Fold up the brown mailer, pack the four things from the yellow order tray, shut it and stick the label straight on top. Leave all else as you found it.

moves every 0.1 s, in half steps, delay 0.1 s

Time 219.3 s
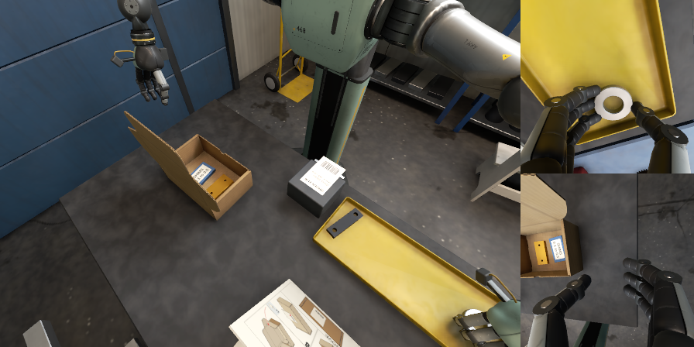C555 R416613404495595469426517566047t500467644i523531646m500532647r477531646e429537500 L609653254499600500595501532052t500544645i523482646m500474646r477485646e611565328

L505492504
L504486505
L501476506
L498468506
L498470506
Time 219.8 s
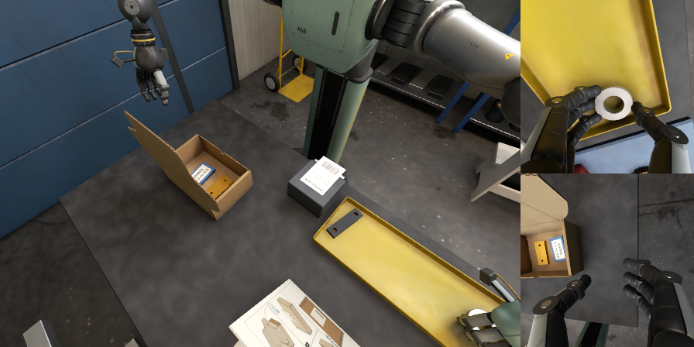C555 R416613404495595470426517566047t500467644i523531646m500532647r477531646e429537500 L610651254500600500595500532052t500545645i523482646m500475646r477486646e611564329

hold
hold
hold
L495490506
L479460517494504505500e549480515
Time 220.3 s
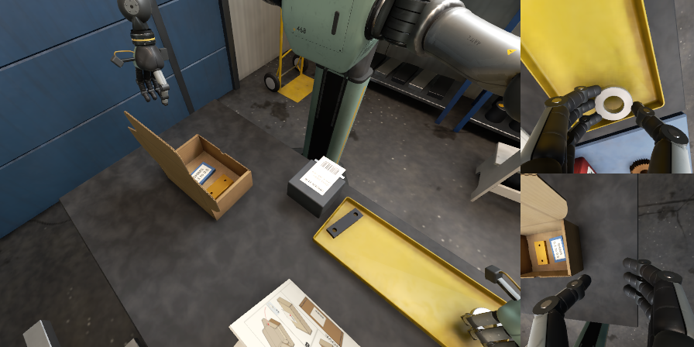C555 R416613404495595470426517566047t500467644i523531646m500532647r477531646e429537500 L610648254500600500595500532052t500545645i523482646m500475646r477486646e611562329

L460432530487512510500e593470530
L431438548490520507500e577480528
L403462562496524502500e534488515
L388480565500528500500e502486504
L382488566501528498500
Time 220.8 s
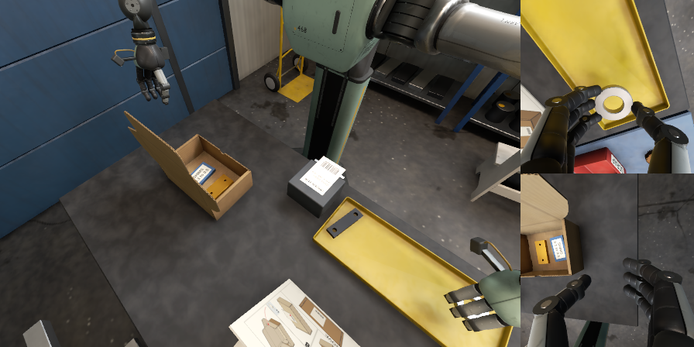C555 R416613404494595469426517566047t500467644i523531646m500532647r477531646e429537500 L595636264495600494598507519052t500545645i523483646m500475646r477486646e628557335

L384488567502528497500
L383488572504530498500
L386488571503530500500
L381488570501530498500e440470487
L381486570501528498500i500511497e424460488
